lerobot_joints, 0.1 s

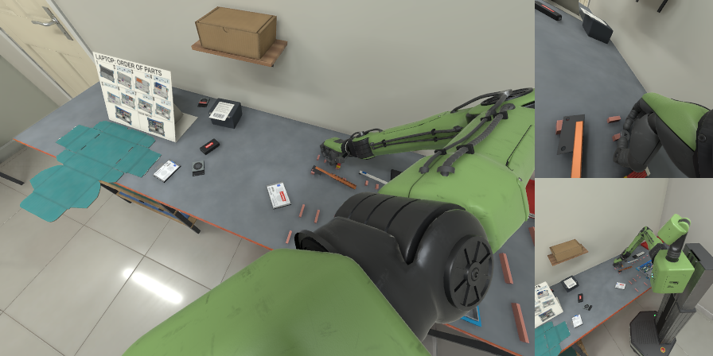R joints -52 91 97 -13 98, 379 -504 5, 3 0 -100, 99 -16 3, 7, tips 18 30 106, 18 60 108, 6 43 73, -10 41 65. Torso joints 699. Base. Camera 108 -36 638, 44 -27 -86, -53 -85 0
{"j1.pos": -52.0, "j2.pos": 91.0, "j3.pos": 97.4, "j4.pos": -12.9, "j5.pos": 98.1, "grip.pos": 7, "thumb_x.pos": 17.9, "thumb_y.pos": 30.2, "thumb_z.pos": 106.1, "index_x.pos": 18.3, "index_y.pos": 60.1, "index_z.pos": 107.8, "middle_x.pos": 6.1, "middle_y.pos": 43.3, "middle_z.pos": 73.0, "ring_x.pos": -9.7, "ring_y.pos": 40.6, "ring_z.pos": 64.7, "t1.pos": 698.5, "forward.pos": 0.0, "left.pos": 0.0, "turn_left.pos": 0.0}

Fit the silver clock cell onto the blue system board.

{"j1.pos": -52.0, "j2.pos": 90.9, "j3.pos": 97.4, "j4.pos": -12.9, "j5.pos": 98.1, "grip.pos": 4, "thumb_x.pos": 16.9, "thumb_y.pos": 32.2, "thumb_z.pos": 105.3, "index_x.pos": 18.3, "index_y.pos": 58.1, "index_z.pos": 107.0, "middle_x.pos": 6.1, "middle_y.pos": 43.2, "middle_z.pos": 71.1, "ring_x.pos": -9.7, "ring_y.pos": 40.6, "ring_z.pos": 62.7, "t1.pos": 698.5, "forward.pos": 0.0, "left.pos": 0.0, "turn_left.pos": 0.0}
